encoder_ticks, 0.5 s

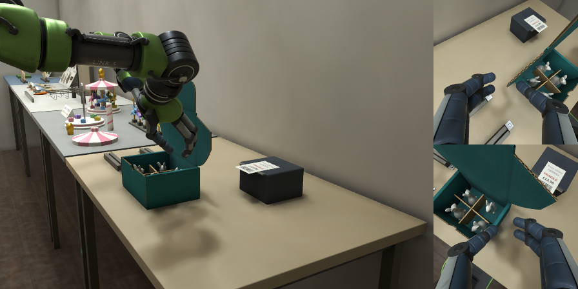R joints -6 -6 89 45 -84 42, 467 -70 144, 43 26 -87, 61 -79 7, 25, tips 0 -21 146, 12 21 147, -12 21 146. L joints 18 8 75 50 -105 16, 535 197 175, 46 -45 -76, -70 -71 0, 35, tips 0 26 145, 12 -25 147, -12 -25 147. Torso joints 815. Base. Camera 101 -868 382, 49 83 -25, 86 -50 0
1974,1982,3062,2562,1089,2522,25,0,-21,146,12,21,147,-12,21,146,2250,2134,2896,2614,855,2226,35,0,26,145,12,-25,147,-12,-25,147,815,0,0,2048

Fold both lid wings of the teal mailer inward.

2116,2082,2961,2642,963,2333,35,0,-26,146,12,26,147,-12,26,146,2250,2133,2898,2613,855,2227,35,0,26,145,12,-26,147,-12,-25,146,815,0,0,2048
